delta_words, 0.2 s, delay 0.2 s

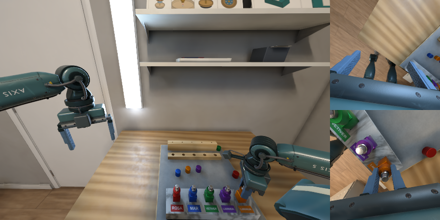R 302 452 263, 0 100 0, 41 0 91, 27. L -246 247 304, 0 100 0, 91 0 41, 110. Base. Camera 551, 0 40 92, 100 0 0

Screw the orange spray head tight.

R right 0 ccw 7 open 15 L right 0 B500500500
